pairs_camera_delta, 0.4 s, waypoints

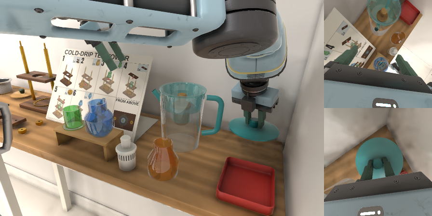R 277 40 663, 26 75 61, 71 28 -65, 28. L -131 -136 642, 47 82 34, -3 40 -92, 110. Base. Camera 412, 0 -91 -41

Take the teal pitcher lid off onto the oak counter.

R: position x=+0 y=+12 z=+6 rotation rx=+0.1 ry=+0.0 rz=-0.1 grip=-28 | L: position x=+0 y=+0 z=+0 | base forward=+0 left=+0 turn_left=+0.0
